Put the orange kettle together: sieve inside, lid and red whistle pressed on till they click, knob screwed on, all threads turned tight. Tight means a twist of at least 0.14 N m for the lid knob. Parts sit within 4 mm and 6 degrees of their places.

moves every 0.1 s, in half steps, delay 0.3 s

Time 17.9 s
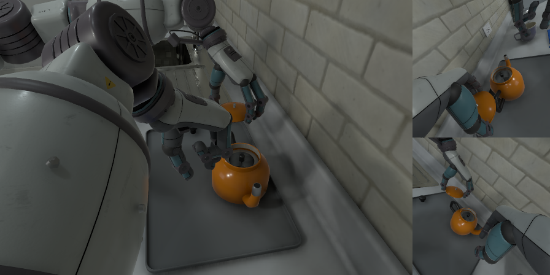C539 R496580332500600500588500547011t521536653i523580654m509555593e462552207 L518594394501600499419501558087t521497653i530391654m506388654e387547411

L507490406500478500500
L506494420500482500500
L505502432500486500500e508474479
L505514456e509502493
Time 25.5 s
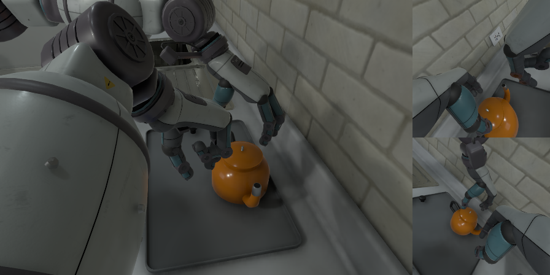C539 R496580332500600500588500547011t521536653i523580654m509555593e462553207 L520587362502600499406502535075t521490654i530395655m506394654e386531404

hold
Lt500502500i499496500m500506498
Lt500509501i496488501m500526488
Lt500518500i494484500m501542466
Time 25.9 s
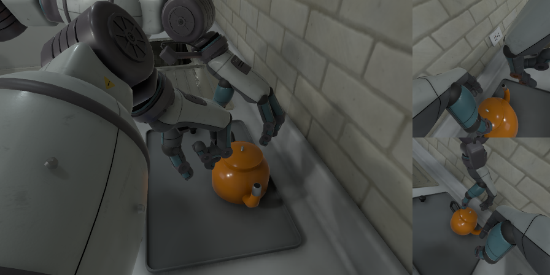C539 R496580332500600500588500547011t521536653i523580654m509555593e462553207 L519586362502600499407502535075t521490654i530395655m506394654e386531404

Lt500520498i493481497m502542448
Lt500515497m502525457
Lt501507498m501509478
Lm501503491
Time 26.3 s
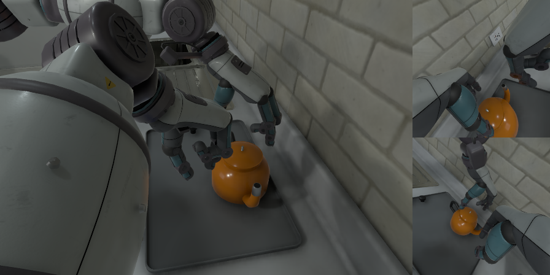C539 R496580332500600500588500547011t521536653i523580654m509555593e462553207 L519587362502600499407502535078t521503654i525380655m507429632e386531404

Lm500501493
hold
hold
hold
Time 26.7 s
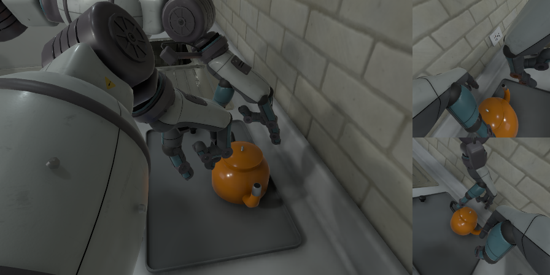C539 R496580332500600500588500547011t521536653i523580654m509555593e462553207 L519587362502600499407502535084t522513652i522371653m508446597e386531404

R494506524t500498500i499502500 L486500521496496500500t500494501i500507502
R488514549t500494500i499506500e501494542 L473498546494490502500t500490501i500512502
R480522579t500492500i499508500 L456496575492484501500t500488501i500514502
R475524594500500498500 L445494588490482501500t499489500i499513500
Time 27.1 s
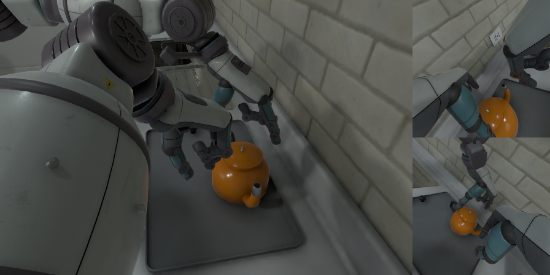C539 R496580333500600500588500547011t521536653i523580654m509555593e462553207 L519587362502600499406502535084t522513652i522371653m508446593e386531404

R472530602 L439496598490482501500t499489500i499511500
R472530604e493502594 L437494598488482501500t500489500i500511500
R472530606500498498500e489504595 L436496600488480503500t500489500i500511500
R472528608e484506601 L436494600488478503500t500489500i500511500
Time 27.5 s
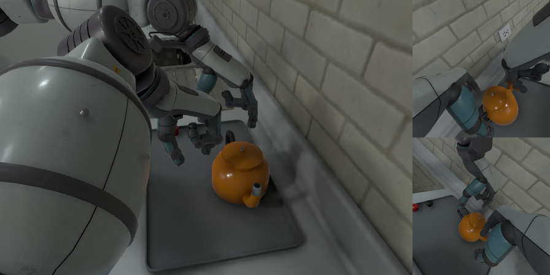C539 R492584348500600500588500547022t521529653i522588654m509555593e462553219 L510586376502600493403503525061t522499653i521388655m508446593e376531412

R470532608502498498500e482514601 L436492602490478503500t500489500i500505500
R472530608e477512597 L436494602488478503500t500496500i500505500
R472530606e472512602 L436494600488478503500t500497500
R472530608502500496500e466512602 L436496600488478503500t500502500i500501500
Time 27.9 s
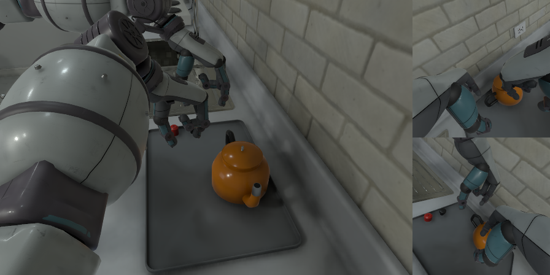C539 R486590370500600500588500548023t521528653i522588654m509555593e460554240 L498584396502599485401504510042t521486653i521401655m508446593e360535421

R472530608e463512599 L437494598490480503500t500492499i501508499m500500499
R472532606e456514601 L434498599490480503500t500499500i500501500m500499500
R474530602 L439494598490482503500t500499500i500501500
R477526595502498498500 L441492594492484501500t500501501i500497501m500500501
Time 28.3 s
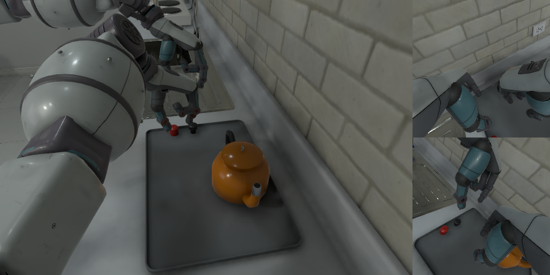C539 R481596392501600501588499548023t521528653i522588654m509555593e454556261 L485583416504597477400502494037t521482653i521404655m508446593e345539428

R480532577 L446494582494486502500i500499500
R486534559 L453496571496488502500t500499500
R491536535e478512532 L466496556
R497534516e493512512 L475500540500498502500e486508505
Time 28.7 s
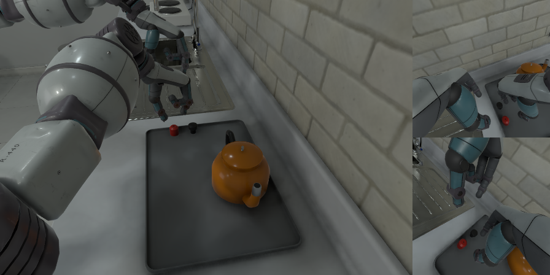C539 R475603412501600501587499548023t521528653i522588654m509555593e445560281 L472582435506596471402500482034t521480653i522405655m508446593e333546432

R502520502 L486498521
hold
R502498500500500498500 L502496500
hold
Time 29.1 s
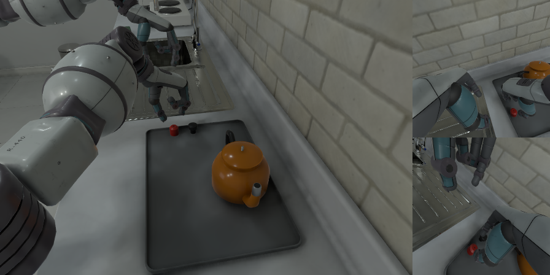C539 R473609419502600501587498548023t521528653i522588654m509555593e439563289 L466581446507595470403500478033t521479653i522405654m508446593e327548434

hold
hold
R500516498 Lt500499500i500501500
R500532496 Lt500495500i500505500
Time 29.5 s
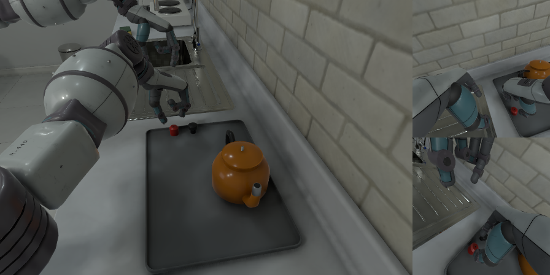C539 R474610419503600501587497548023t521528653i522588654m509555593e439564289 L465581446506595470402499478033t521479653i522405654m508446593e327549434

R500542496 Lt500492500i501508500
R500538500 Lt500489500i501510500
R498530500 Lt500497500i500503500
R498522500 Lt501485497i502515497m500500497
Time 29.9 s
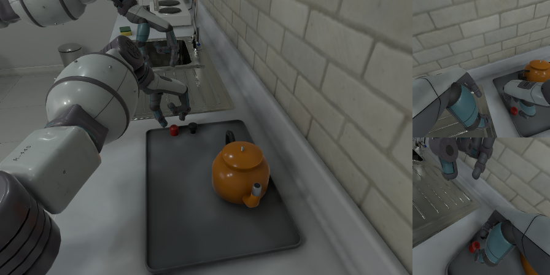C539 R474614418503600501587497548023t521528653i522588654m509555593e440566289 L465581446506595470402499478030t522477653i522407654m508446593e327549434

R500512500 Lt500501500i500501500m500499500
Lt500498501i500502501m500500501
Lt500495499i500505499m500500501
Lt502478494i503522494m500500496
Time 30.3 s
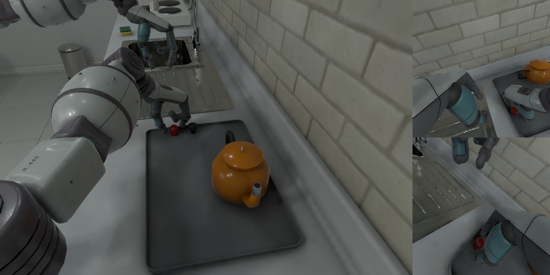C539 R473620418503600501587497548023t521528653i522588654m509555593e441570288 L465581446506595470402499478012t522465652i523419653m508446591e327549434

Lt500499500i500501500m501500500
Rt500503500i500498500 Lt499504502i499495502m500500501
Rt501507500i501494500 Lt498507504i498492504m500500503
Rt501510500i501491500 Li500500501
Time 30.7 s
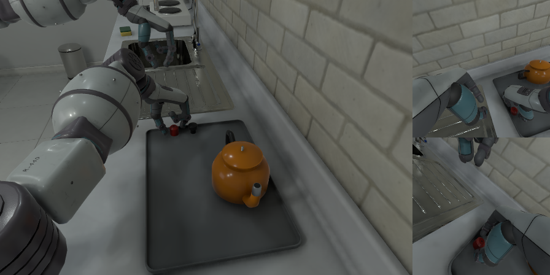C539 R473620418503600501587497548023t521528653i522588654m509555593e441570288 L466581446506595470402499478000t523454650i525431651m508446590e327549434

Rt500511500i501489500 Lt501492498i501508498m500500499
Rt500502500i500497500 Lt500498500i500501500m500500501
Rt501513496i502486496m500500497 Lm500500501
Rt503528489i505472489m500499496 Lm500500501
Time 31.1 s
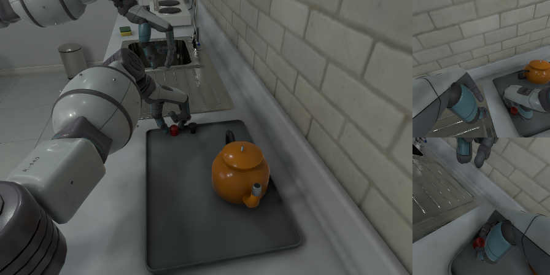C539 R473620418503600501587497548012t522535653i523582655m509555593e441570288 L466581446506595470402499478006t521461654i524423655m509446593e327549434

Rt505537484i507465484 Lt500501500
Rt505536485m500500496
Rt505537485i507464484m500500496
Rm500500496
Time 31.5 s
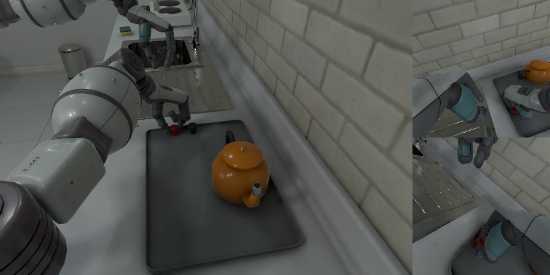C539 R473620418503600501587497548008t521538652i523579654m509554590e441570288 L466581446506595470402499478004t521459654i524424655m509446593e327549434

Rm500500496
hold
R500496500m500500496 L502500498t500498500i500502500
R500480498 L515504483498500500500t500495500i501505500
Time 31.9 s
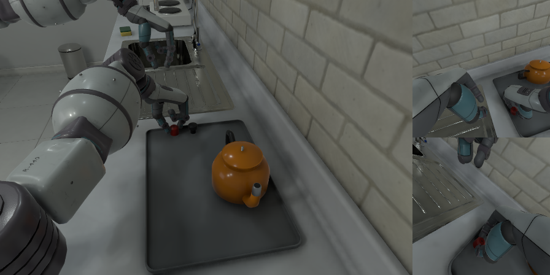C539 R473620418503600501587497548008t521538652i523579654m509554585e441570288 L466581446506595470402499478004t521459653i524424655m509446593e327549434

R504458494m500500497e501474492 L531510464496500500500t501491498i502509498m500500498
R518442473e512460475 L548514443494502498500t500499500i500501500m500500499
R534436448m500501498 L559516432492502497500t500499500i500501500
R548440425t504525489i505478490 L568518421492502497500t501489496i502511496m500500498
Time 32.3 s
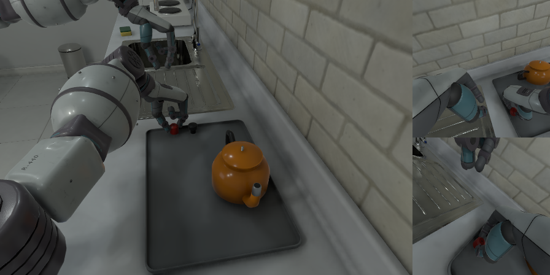C539 R473618418503600501587497548008t521538652i523579654m509554581e441569288 L467582444506595469402499478000t521457653i524427655m509446593e328549434

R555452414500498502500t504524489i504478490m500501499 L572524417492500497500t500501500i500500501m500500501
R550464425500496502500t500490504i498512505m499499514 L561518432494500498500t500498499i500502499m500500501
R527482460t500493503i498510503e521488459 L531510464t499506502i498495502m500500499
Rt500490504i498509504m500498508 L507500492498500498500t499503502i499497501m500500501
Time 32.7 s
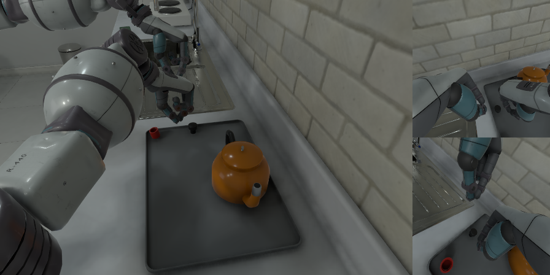C539 R480605407503600501587497548000t522551649i526565650m509555579e446562280 L479585430507593464402499479000t522450651i526434653m509446591e336545432

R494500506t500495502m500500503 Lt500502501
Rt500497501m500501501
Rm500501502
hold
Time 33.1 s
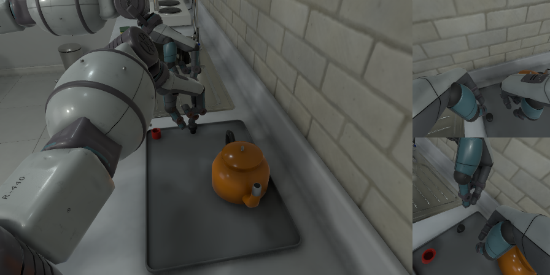C539 R485602400502600502587497550000t521543653i524575655m509553591e451561270 L485587423507592462402499479000t521455653i524429655m509446592e342546430

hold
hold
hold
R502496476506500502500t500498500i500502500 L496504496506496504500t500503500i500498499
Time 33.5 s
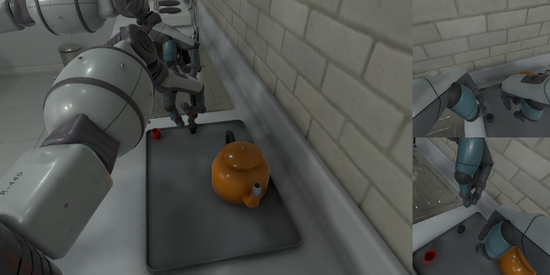C539 R485602400502600501587497550002t522542653i524575655m509554593e451560270 L485587423508592462402500479000t522454653i524429655m509446593e342545431

R508494448510502507500t500495500i500505500 L493508489513492509500t500506500i500495499
R516490417515504509500t500491500i499508500 L489510483519488511500t500509501i499491500
R515488401517502511500t500489500i499510500e545510379 L490510479521486514500t500511500i499489500
R516486391517502511500t500490500i499509499 L485514483523486516500t500511500i498489500e503460484
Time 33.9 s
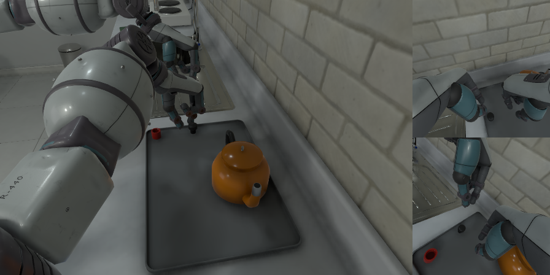C539 R485602398502600503587497550003t522541653i524575655m509554593e452560268 L485588423507593464403498478000t521456653i524428655m509446593e341545430

R516484387517502511500 L483516481525486516500i499493500
R517494385519504513500e530536364 L479526480527484518500
R519488385521504514500i499502500e520532361 L482520479527484516500
R517494383521502514500e512536363 L478524476529482518500
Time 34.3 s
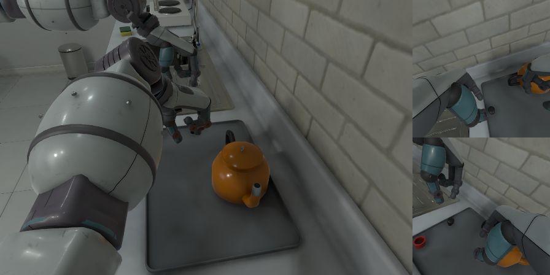C539 R488599378496599515588497548020t521529653i523586655m509554593e460562245 L482590420501598479406494468016t521468653i523416655m509446593e341537428

R517500383521502514500e502538360 L476524474529482518500
R517508383519502515500 L478528474529482520500
R517510385519504513500 L480526476529482520500
R516516387517504513500 L480530476529482520500
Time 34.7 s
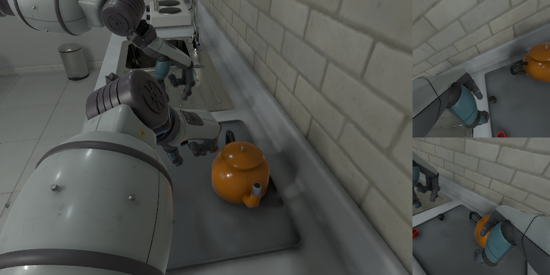C539 R491597356488595529589497546023t521528653i522588654m509554593e465570217 L477596417491600497411491455020t521470653i523414655m509446593e343529424

R516516393517502511500e475540384 L482526477529482520500
R513512407513500509500e472530398 L482526479529482520500e559472456
R510510421511500509500e472524416 L481526481529482520500e563492467
R509506438 L485526485529482518500e562506477
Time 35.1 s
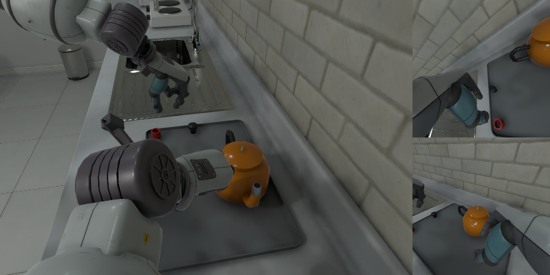C539 R494599334481589542590499543023t521528653i522588654m509554593e463579191 L472601413478596514419490442020t521470653i523414655m509446593e351519416

R507506454 L487526487527482518500e564514479
R504504474500500500500 L489526487525484518500e561520483
L491524489523484518500e557526486
L495522492521486516500e555530488
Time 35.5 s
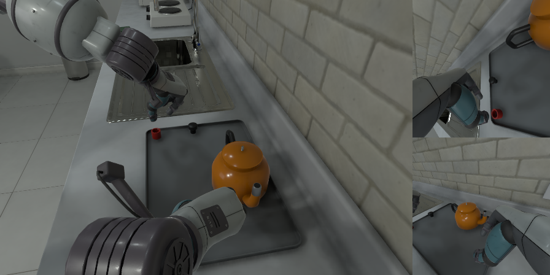C539 R496600318478585548590500543023t521528653i522588654m509554593e457584173 L468605411464589529429494430020t521470653i523414655m509446593e362516409

L494522494519488513500e549534492
L496520496515492511500e538532497
L498516496509494509500e526528500
L500512498e514522505
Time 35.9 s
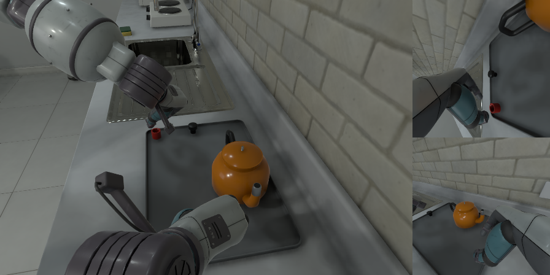C539 R496601316478585548590500543023t521528653i522588654m509554593e456585170 L465609409451579537437498422020t521470653i523414655m509446593e373521406

L498512500e505522510
Le501514508
hold
hold
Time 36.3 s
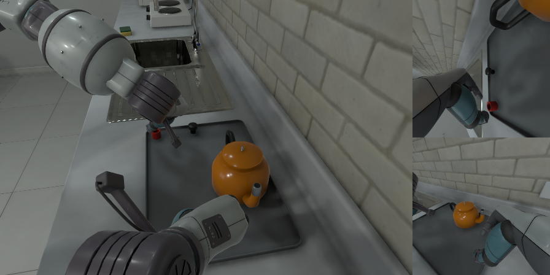C539 R497601316478585548590500543023t521528653i522588654m509554593e456585170 L465612408446574540440500420020t521470653i523414655m509446593e379527406

hold
hold
L496512504
L493524508
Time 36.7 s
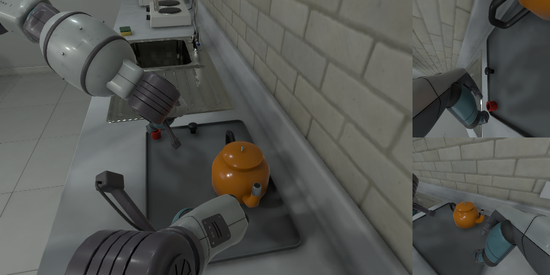C539 R496601316478585548590500543023t521528653i522588654m509554593e456585170 L465613409446574540440500420020t521470653i523414655m509446593e379528407

L491534509
L491532509
L491530507
L494524506
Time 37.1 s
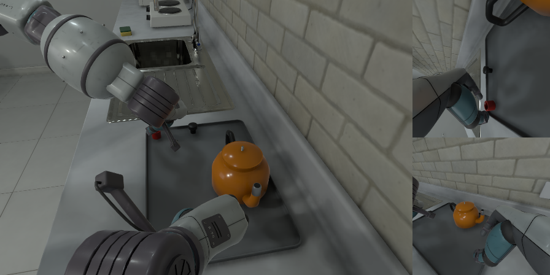C539 R496601316478585548590500543023t521528653i522588654m509554593e456585170 L464615409447574540440500420020t521470653i523414655m509446593e379529408

hold
L500504500
hold
hold
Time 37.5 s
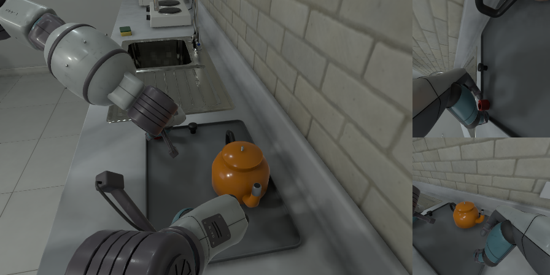C539 R496601316478585548590500543023t521528653i522588654m509554593e456585170 L462621411446574540440500420020t521470653i523414655m509446593e379532409

hold
Lt500496500i500503500
Lt500492500i501507500
Lt500489500i501510500
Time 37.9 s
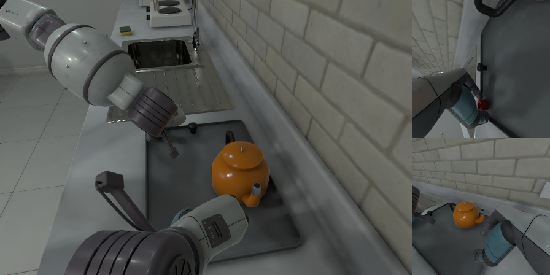C539 R496601316478585548590500543023t521528653i522588654m509554593e456585170 L462621411447574540440500420020t521470653i523414655m509446593e379532409

Lt500498500i500503500m500500499
Lt501493498i501508498m500500497
Lt502485495i503515495m500501496
Lt502480494i503519494m500501496
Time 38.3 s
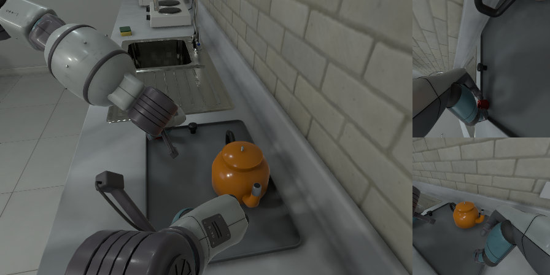C539 R496601316478585548590500543023t521528653i522588654m509554593e456585170 L462621411447574540440500420010t521464653i523419655m509446593e379532409

Lm500500496
Lt502480494i503520493m500500496
Lm500500496
Lm500500496
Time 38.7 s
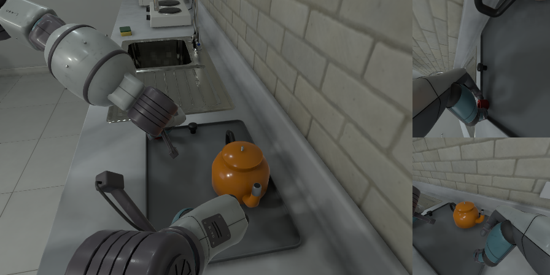C539 R496601316478585548590500543023t521528653i522588654m509554593e456585170 L462621411447574540440500420008t521463653i524421655m509446589e379532409

Lm500500496
hold
Lm500500496
L500496500
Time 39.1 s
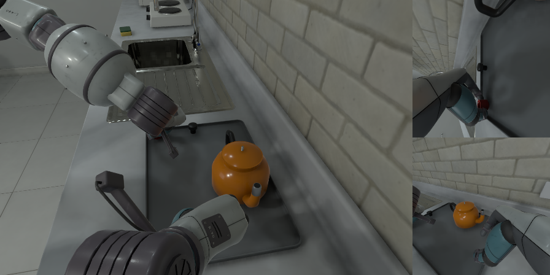C539 R496601316478585548590500543023t521528653i522588654m509554593e456585170 L462621411447574540440500420008t521463653i524421654m509446584e379532409

L500492500
L500488500t503480494i502519494m500498498
L500486500
L498482500496500496500
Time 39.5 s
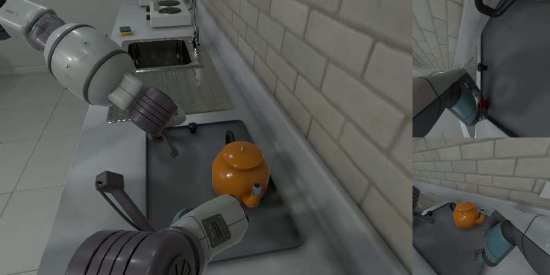C539 R496601316478585548590500543023t521528653i522588654m509554593e456585170 L462621411447574540440500420008t521463653i524421654m509446580e379532409

L498480500492502493500
L498476502487504489500
L500476500483506487500
L500474496479506482500
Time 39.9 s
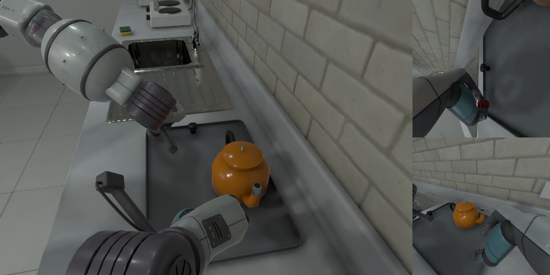C539 R497601316478585548590500543023t521528653i522588654m509554593e456585170 L462618411448576539440499420009t521463653i523421654m509444578e377531410

L503478488477506480500
L507482482475506480500
L510488479475508480500
L510494475474508478500
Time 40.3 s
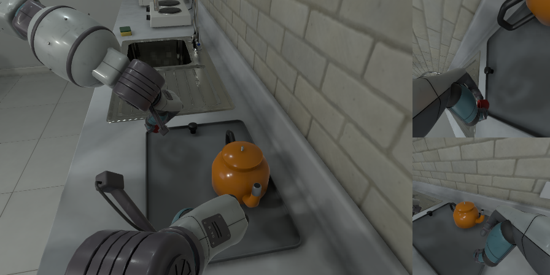C539 R496601316478585548590500543023t521528653i522588654m509554593e456585170 L463613410457585531436496423009t521463653i523421654m509444578e369530415

L510498473472508478500
L512500471472508476500e455536533
L512502471472508476500e455540533
L512504471470508476500
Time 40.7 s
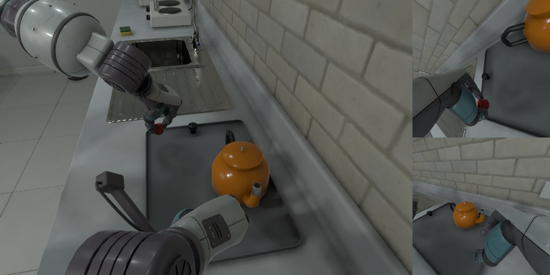C539 R497601316478585548590500543023t521528653i522588654m509554593e456585170 L465612404472594517431492428009t521463653i523421654m509444578e359533420

L512506469468510476500
L514506471468510474500
L512508473470508474500
L510508475470508476500
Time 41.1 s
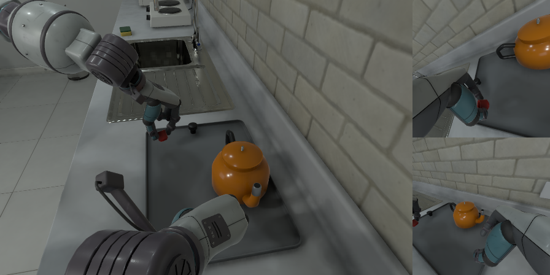C539 R496601316478585548590500543023t521528653i522588654m509554593e456585170 L469612397488599499426490434009t521463653i523421654m509444578e351540426

L510508475468508476500
L512508477468508476500
L510512479470508474500
L509512481472508476500
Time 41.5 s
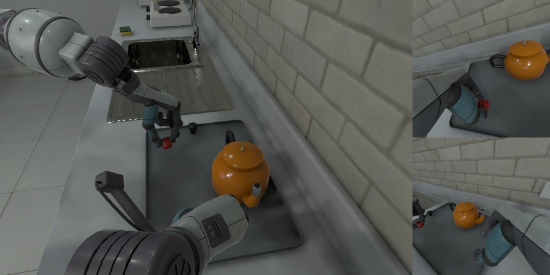C539 R496601316478585548590500543023t521528653i522588654m509554593e456585170 L472613390504598478420490441009t521463653i523421654m509444578e342548431

L507512482472508476500
L509512483472508478500
L507514484474508478500e473542510
L507516486475508480500e479542508
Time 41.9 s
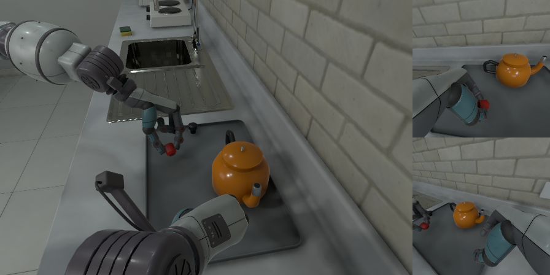C539 R496601316478585548590500543023t521528653i522588654m509554593e456585170 L475615385517589459415492448009t521463653i523421654m509444578e334556435

L505518488475508480500
L505516490477506480500
L505518492479504482500
L502518494485504489500
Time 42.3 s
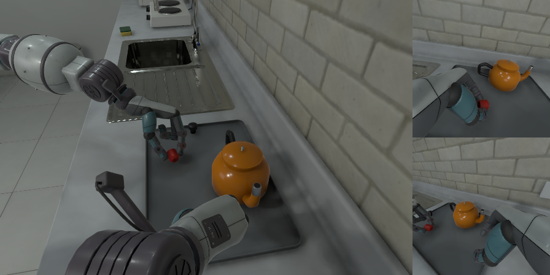C539 R496601316478585548590500543023t521528653i522588654m509554593e456585170 L477617381526578443411496454009t521463653i523421654m509444578e329564437

L502518498490502493500
L502514500
L500514500498500498500
L500510500
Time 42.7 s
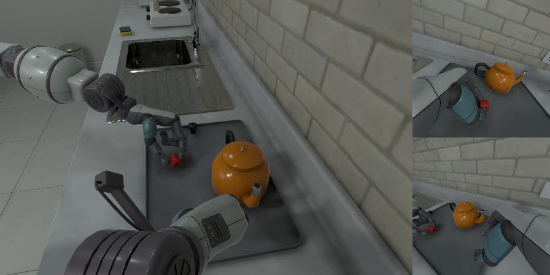C539 R496601316478585548590500543023t521528653i522588654m509554593e456585170 L477620378531567432409499458009t521463653i523421654m509444578e327569437

L500510500
L500508500
L500506500
hold
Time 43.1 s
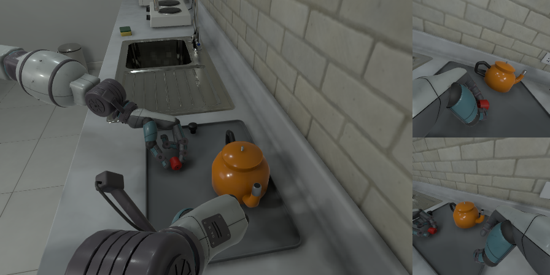C539 R496601316478585548590500543023t521528653i522588654m509554593e456585170 L478622378532565432409500458009t521463653i523421654m509444578e327570438

L500500500
hold
hold
L500504500
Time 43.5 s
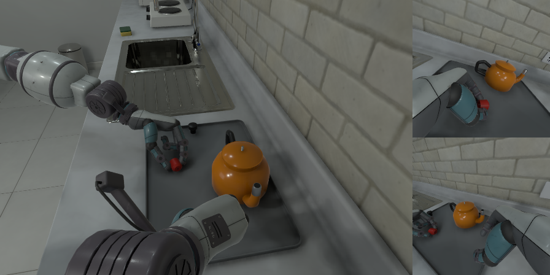C539 R496601316478585548590500543023t521528653i522588654m509554593e456585170 L478623378532565432409500458009t521463653i523421654m509444578e327570438

hold
L500504500
hold
hold
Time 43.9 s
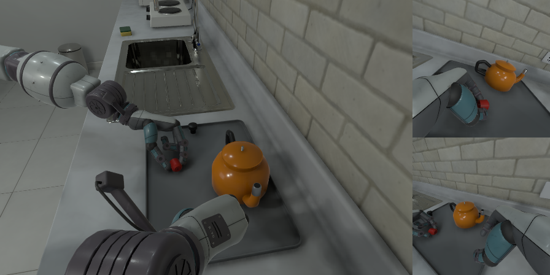C539 R496601316478585548590500543023t521528653i522588654m509554593e456585170 L478624378532565432409500458009t522462653i523421654m509444578e327570438

R495502520500502500500 Lt501490498i501510498
R489504543502504500500 Lt499500500i500501500
R481508569502504500500 Lt500501500i500499500
R478512583500506500500e523498566 Lt500501500
